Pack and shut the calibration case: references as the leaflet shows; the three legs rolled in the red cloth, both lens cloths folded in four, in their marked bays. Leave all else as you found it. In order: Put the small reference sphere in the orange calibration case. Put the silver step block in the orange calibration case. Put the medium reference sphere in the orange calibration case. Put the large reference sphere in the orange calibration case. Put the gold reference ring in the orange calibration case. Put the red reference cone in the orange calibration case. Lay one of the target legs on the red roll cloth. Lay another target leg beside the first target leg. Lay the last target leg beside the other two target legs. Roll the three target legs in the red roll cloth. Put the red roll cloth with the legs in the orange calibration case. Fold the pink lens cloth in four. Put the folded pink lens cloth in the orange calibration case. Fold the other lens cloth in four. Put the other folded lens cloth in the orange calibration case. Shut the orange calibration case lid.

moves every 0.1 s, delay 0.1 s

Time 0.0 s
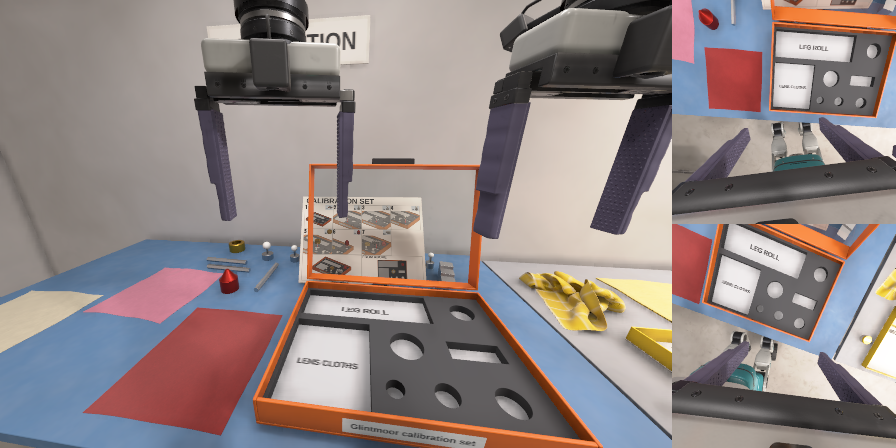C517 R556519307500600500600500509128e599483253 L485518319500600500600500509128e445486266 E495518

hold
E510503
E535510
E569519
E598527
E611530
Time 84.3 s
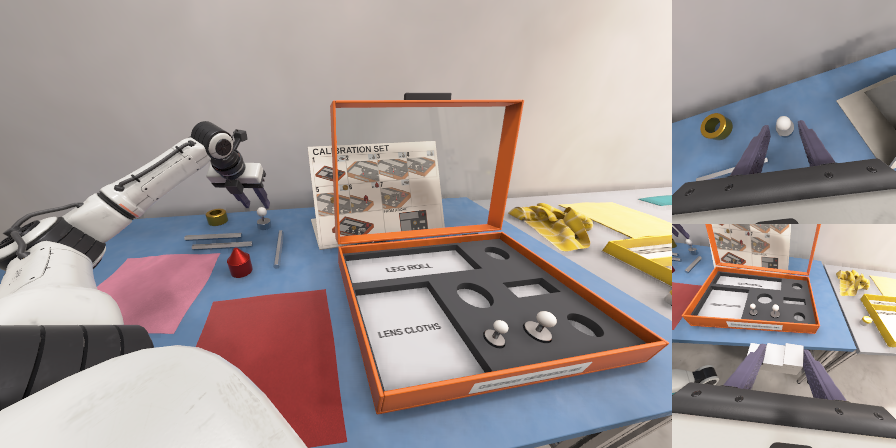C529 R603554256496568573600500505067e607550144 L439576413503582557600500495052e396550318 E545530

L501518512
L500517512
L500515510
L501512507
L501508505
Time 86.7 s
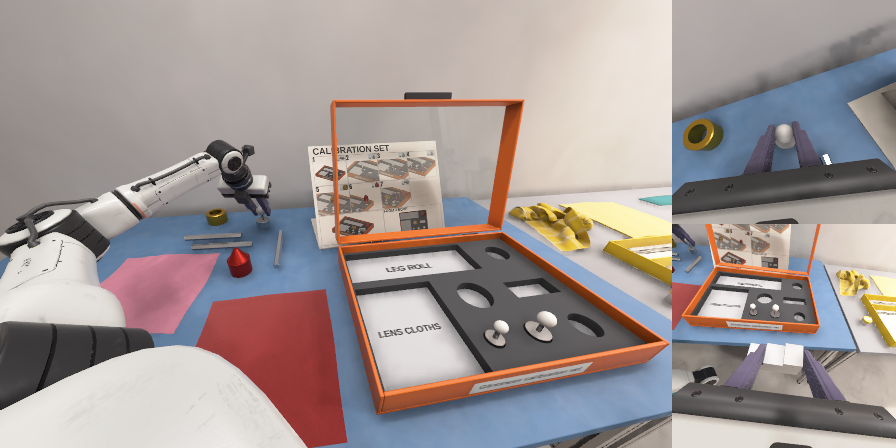C529 R603554256496568573600500505067e607550144 L439585420503582557600500495031e398547320 E545530

L504464484501503500500
L507467474501506500500
L509473467500508500500e496511494
L511477463500509500500e497515494
L512480461500510500500e496513493
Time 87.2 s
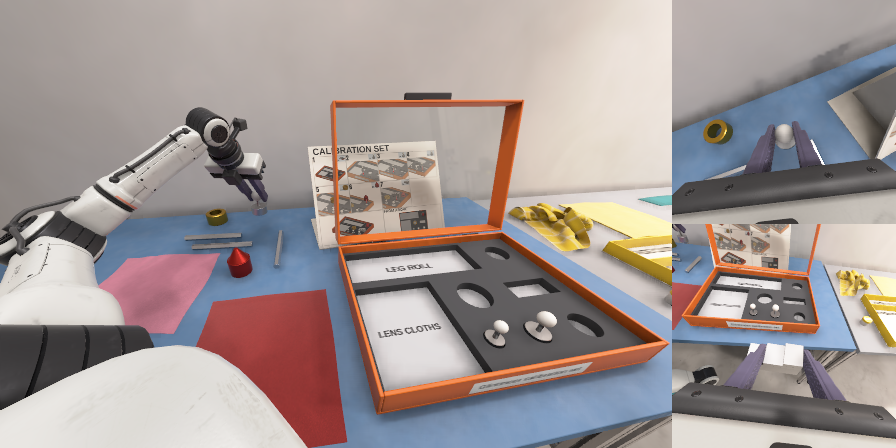C529 R603555256496568573600500505067e607550144 L442568409507582557599500487031e397549319 E545530

L513483460500510500500
L515485461499510500500
L518485462499510500500
L522488462500510500500
L526490463500510500500
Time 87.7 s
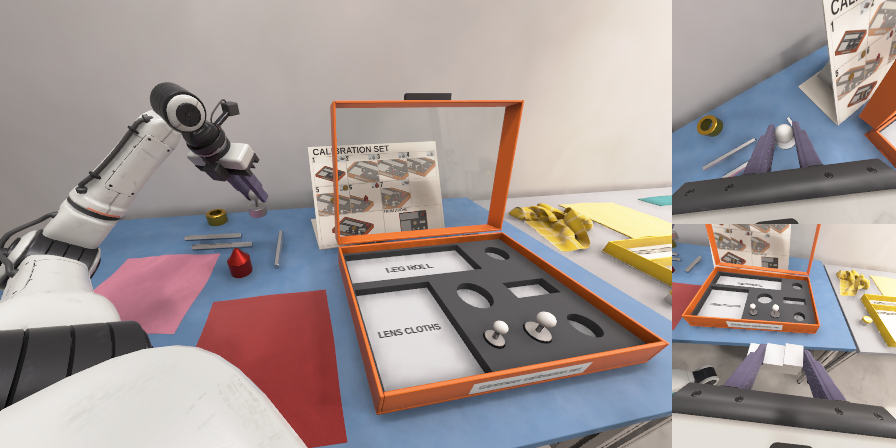C529 R603555256496568573600500505067e607550144 L450558388518582555595500469031e395554316 E545530

L529493465500510500500
L531494466500510500500
L533496467499510500500
L534497468499510500500
L534498469500509499500
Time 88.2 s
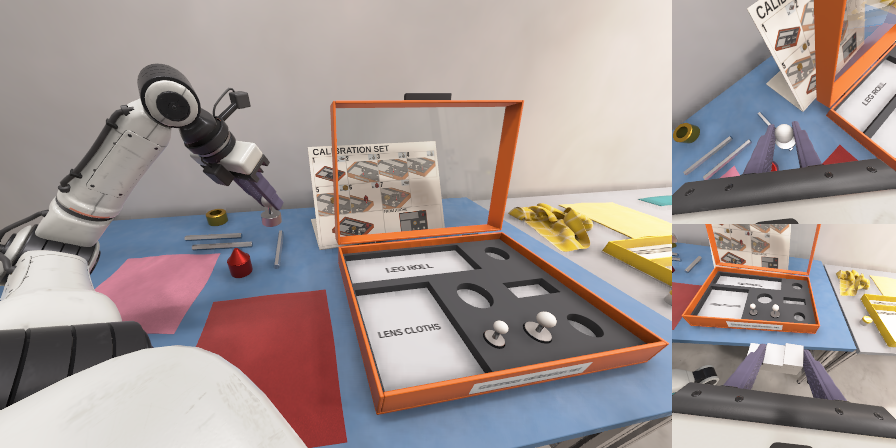C529 R603555256496568573600500505067e607550144 L466555369527582551588501452031e395551317 E545530

L534498469500509499500
L535498469499509500500
L535498470499509500500
L535498470500509499500
L535498470500509499500
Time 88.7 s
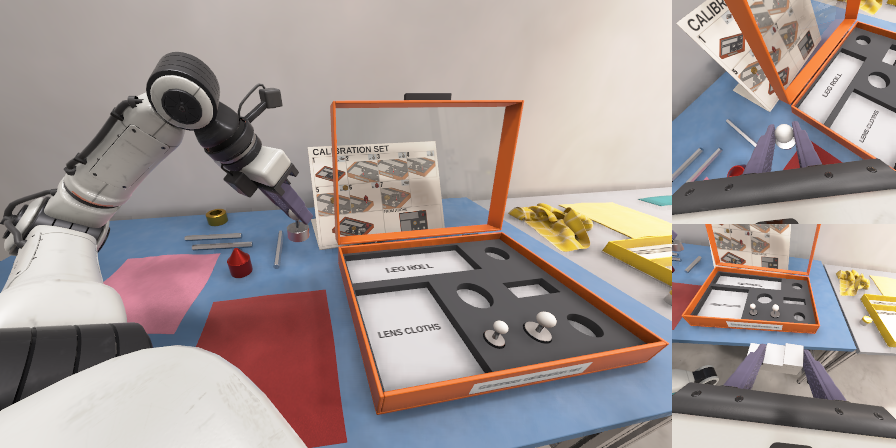C529 R603555256496568573600500505067e607550144 L484554353535582545578501438031e399542322 E545530

L536498472500509500500
L538498474500508500500e521471514
L539498477499507499500e522468511
L539498479499507499500
L540499481500506499500
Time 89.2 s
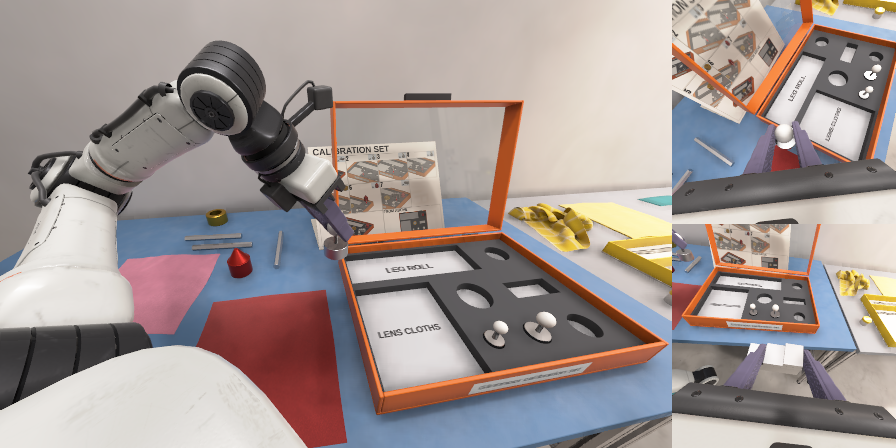C529 R603555256496568573600500505067e607550144 L505554338542582539568500427031e410527330 E545530

L542499483500505499500
L543499485500505500500
L543500487500504500500
L543500489500503499500e539477504
L543500491500503499500e538480502
